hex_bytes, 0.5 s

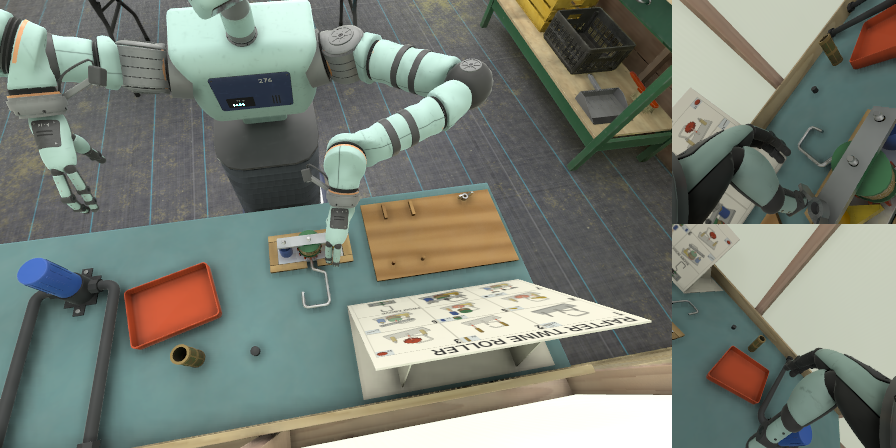R -396 449 313, 0 100 0, 16 0 -99, 81, tips 13 -10 103, 18 89 104, 3 90 105. L 7 638 277, 0 100 -7, 7 7 100, 44, tips 10 -10 104, 20 -67 105, 6 -67 105. Base. Camera 1545, 2 88 47, 100 -2 0

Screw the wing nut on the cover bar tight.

8008008008008008000008008008008008008008008008008C98857FB7FB7F17538538147F380C800800800800800800800800800
